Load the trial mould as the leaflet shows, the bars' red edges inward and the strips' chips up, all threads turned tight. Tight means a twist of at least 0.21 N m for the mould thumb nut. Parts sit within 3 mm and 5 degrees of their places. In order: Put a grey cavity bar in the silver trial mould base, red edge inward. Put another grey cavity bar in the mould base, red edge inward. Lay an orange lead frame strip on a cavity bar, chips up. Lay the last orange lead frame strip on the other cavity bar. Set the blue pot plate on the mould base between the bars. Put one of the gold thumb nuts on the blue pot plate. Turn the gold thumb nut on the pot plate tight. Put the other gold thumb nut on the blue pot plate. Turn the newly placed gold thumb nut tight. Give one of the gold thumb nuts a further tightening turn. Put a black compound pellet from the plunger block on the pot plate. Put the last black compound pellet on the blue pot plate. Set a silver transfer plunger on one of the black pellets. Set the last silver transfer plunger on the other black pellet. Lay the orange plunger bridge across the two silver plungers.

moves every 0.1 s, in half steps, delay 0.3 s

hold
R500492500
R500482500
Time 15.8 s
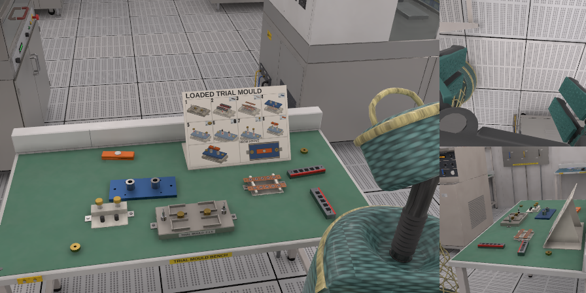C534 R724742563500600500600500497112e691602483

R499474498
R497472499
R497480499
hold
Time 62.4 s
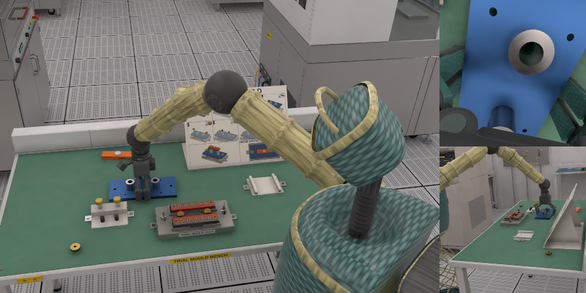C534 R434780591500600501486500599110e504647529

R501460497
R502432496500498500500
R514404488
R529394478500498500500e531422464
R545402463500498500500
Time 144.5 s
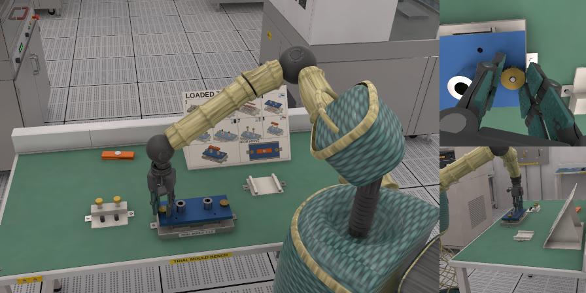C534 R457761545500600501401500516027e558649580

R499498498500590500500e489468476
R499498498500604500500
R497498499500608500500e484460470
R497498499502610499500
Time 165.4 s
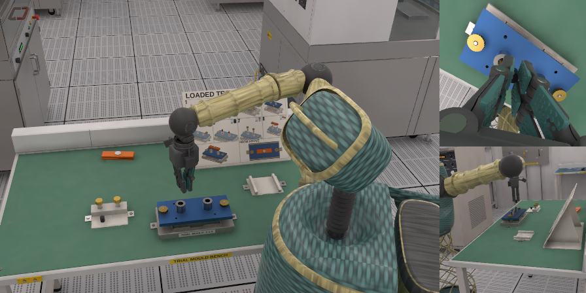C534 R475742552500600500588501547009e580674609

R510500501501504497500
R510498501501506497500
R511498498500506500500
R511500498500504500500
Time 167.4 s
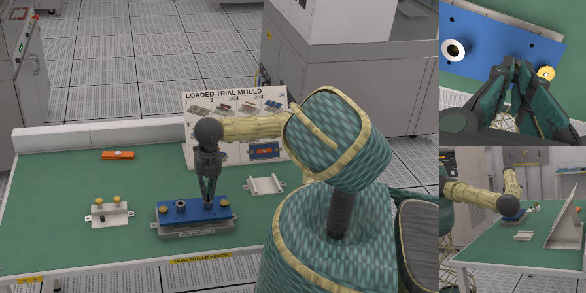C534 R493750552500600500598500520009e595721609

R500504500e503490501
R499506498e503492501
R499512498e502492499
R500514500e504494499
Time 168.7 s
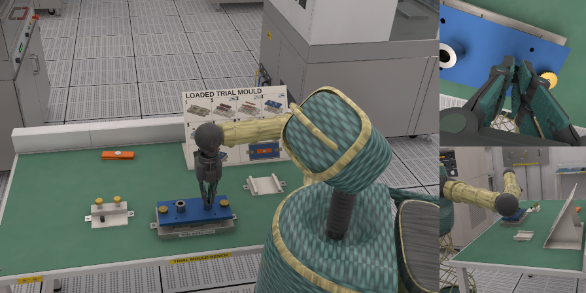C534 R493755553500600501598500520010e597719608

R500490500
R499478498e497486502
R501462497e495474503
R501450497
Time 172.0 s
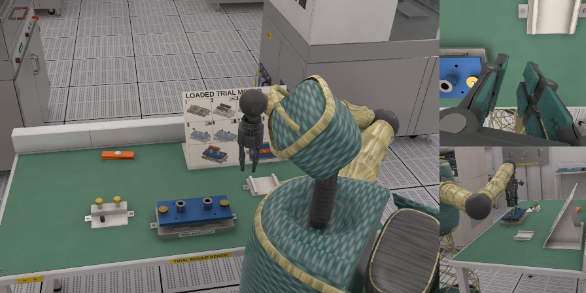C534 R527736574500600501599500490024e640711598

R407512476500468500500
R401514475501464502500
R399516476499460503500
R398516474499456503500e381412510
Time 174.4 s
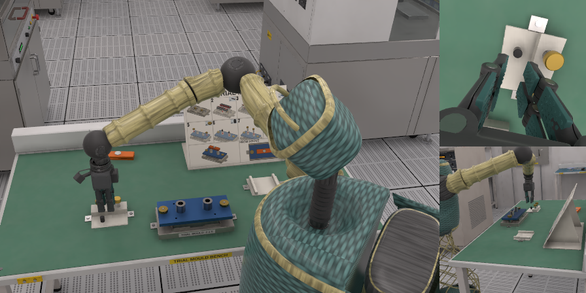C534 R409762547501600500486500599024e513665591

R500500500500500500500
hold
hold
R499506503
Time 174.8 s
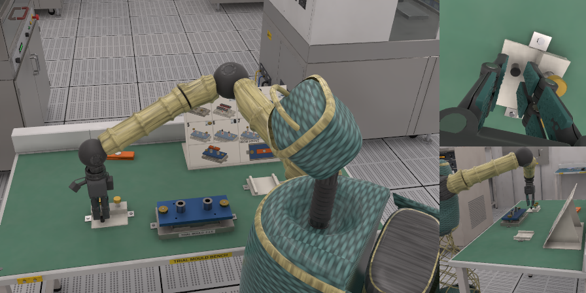C534 R406768547500600500480500598024e510668590

R497514507
R497518507e498516504
R498516501
R500512500
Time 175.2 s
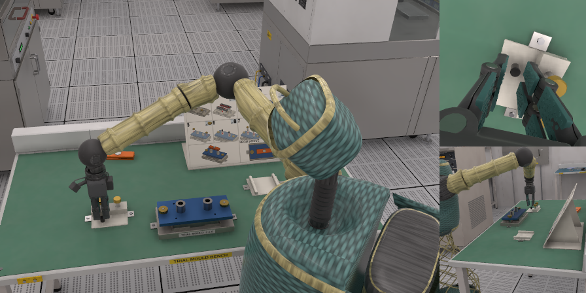C534 R406768547500600500480500598024e509669590

R502510499
hold
R499502498
hold
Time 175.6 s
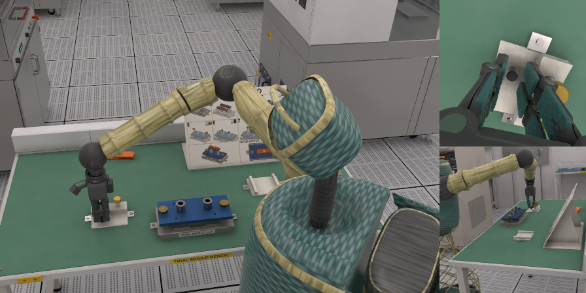C534 R406772548500600500480500598024e509671591

hold
hold
hold
R503500501
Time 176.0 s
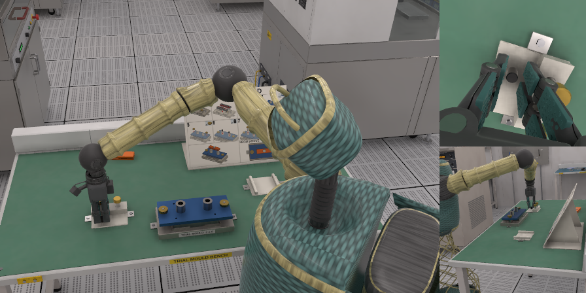C534 R405773548500600500480500598024e509671591

hold
hold
hold
R500500500500500500476
hold
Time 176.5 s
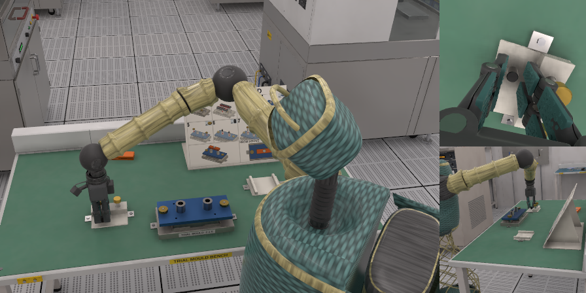C534 R406773548500600500480500598024e509671591

hold
hold
hold
hold
R499494498
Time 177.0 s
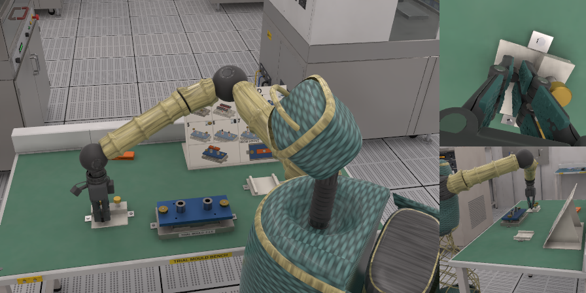C534 R406773548500600500480500598011e509671591

R499482498
R502462499500502500500
R507440500500506500500e518474502
R517422500500510500500e531464506
R534410501500514500500e544452509
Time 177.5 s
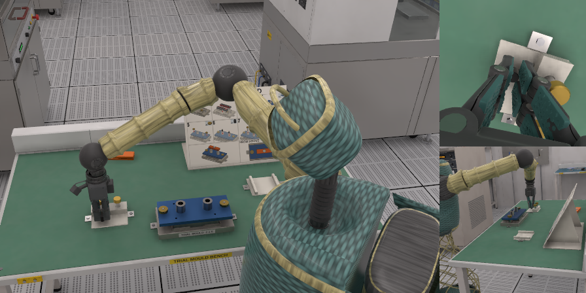C534 R406771548500600500480500598011e509670591

R555408499502518499500e559446513
R578424501502522499500e574454520
R595446501499522498500e584464525
R605466502499522498500e592474530
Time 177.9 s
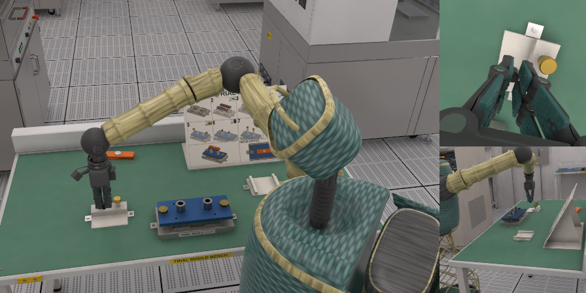C534 R410756548499600500487500599010e516662592

R612482502499524498500e593482527
R614490501501524497500e596490527
R614496501501524497500e597498526
R614500501501522497500e599504525
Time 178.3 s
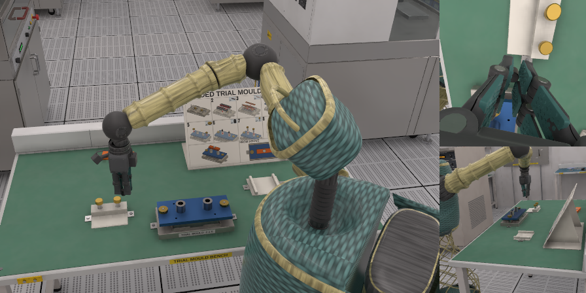C534 R429743548499600500503500600010e534654597

R610508503499520498500e597512522
R605518502499518498500e590518519
R585530501501514497500e570524518
R553536500501510497500
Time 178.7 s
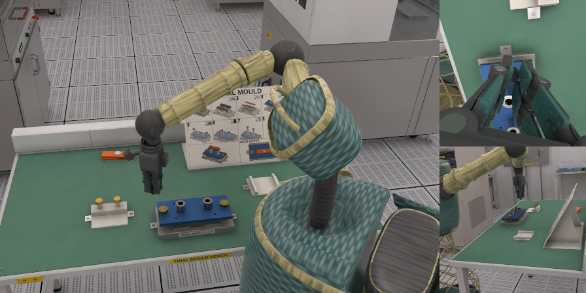C534 R453742548499600501521499598010e556653603

R523532499
R506516498
R502504499
hold
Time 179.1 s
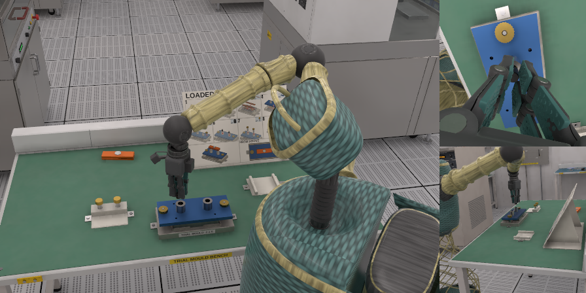C534 R471747548499600501531500595011e571658606

hold
R498506501
R498512501
R500516500
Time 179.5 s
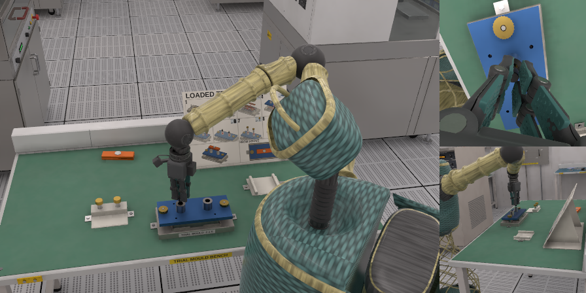C534 R472749548500600501531499595010e571658606

R500518500
R500516500
R500516500
hold
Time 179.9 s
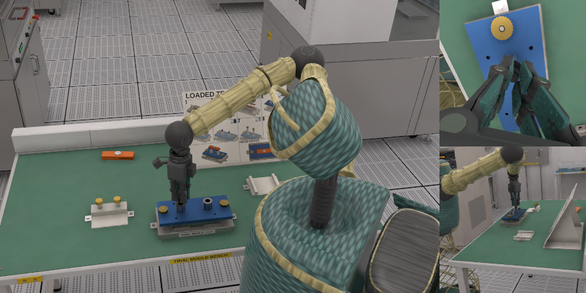C534 R471752549500600501531499595011e570659607

R500502500
hold
hold
R500500500499500498530
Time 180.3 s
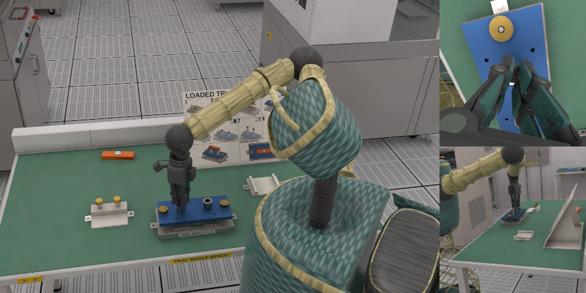C534 R471755549500600500531500595010e569660607

hold
hold
hold
R499492498
R497480499500502500500
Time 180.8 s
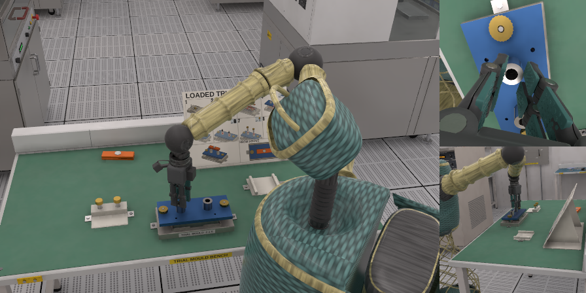C534 R471755549500600500531500595035e569660607

R484466501500508500500e497490495
R459458504500518500500e477482491
R434464506500526500500e451474485
R416478508500532500500e432472481
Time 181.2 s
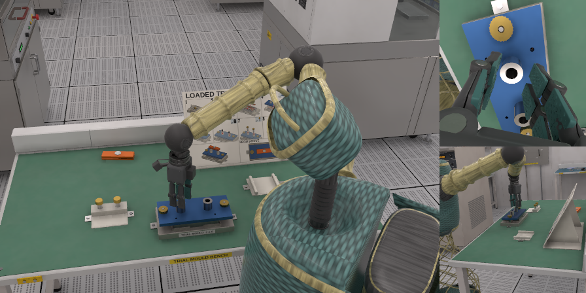C534 R471753549500600500532500595040e570659607

R412492509500534500500e424480481
R413500510501534502500e426486480
R419504509501536502500e431490479
R422508509500536500500e433494480
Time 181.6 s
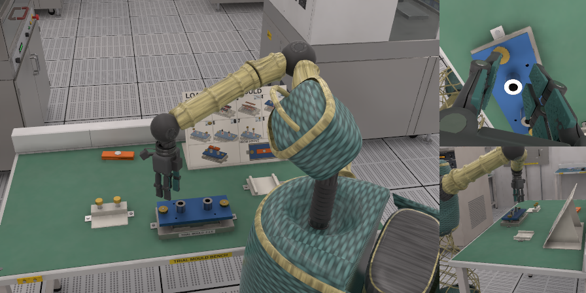C534 R459746550500600500548500588040e560654604

R423508508500536500500e433496480
R423510508501536502500e435498479
R422508509501536502500e436498476
R423510508501536502500e437502475
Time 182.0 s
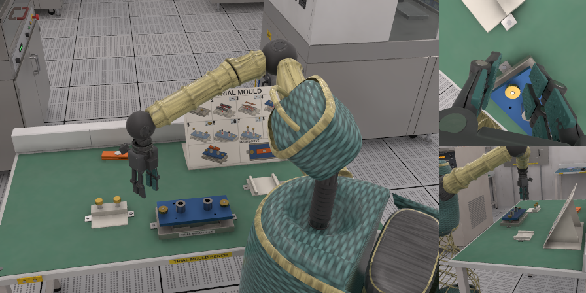C534 R443746552500600500567500574040e545652599

R422512509501536502500e433506473
R416516511501536502500e429510470
R416526511500534500500e427516470
R419538509500530500500e431524472
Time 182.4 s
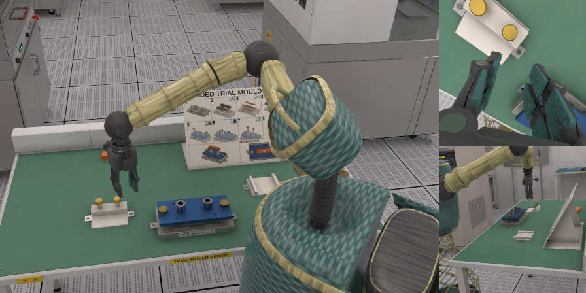C534 R424748555501600500586500551040e530652594

R437542506501524502500e444526478
R465538505501516502500e465520487
R487526502501508502500e485512496
R498512501
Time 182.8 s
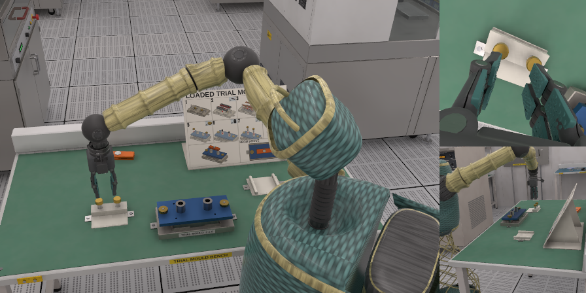C534 R406754557501600499596499528040e515655588

hold
hold
hold
R501506502
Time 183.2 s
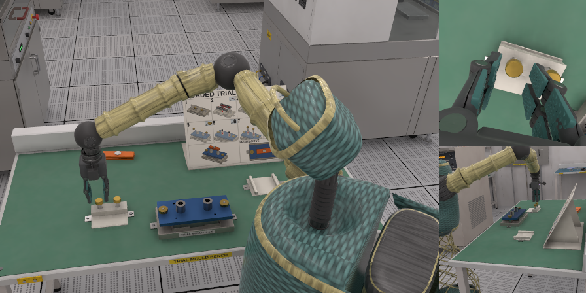C534 R402760558501600500598499520040e509658586

R501512504
R501518504
R500518500
R501518497
R500516500
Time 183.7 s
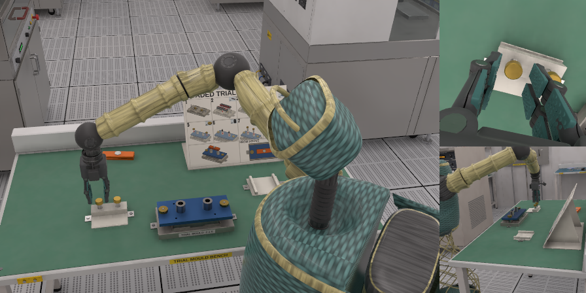C534 R402761559500600500598500520040e509659587

R500516500
R500512500
R499508498
hold
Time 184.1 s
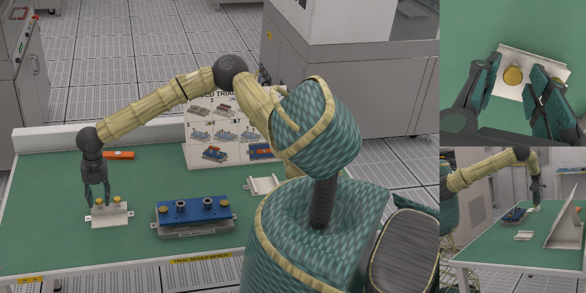C534 R402765559500600500598500520040e508660587

hold
hold
R502498499500500500460
Re503506505
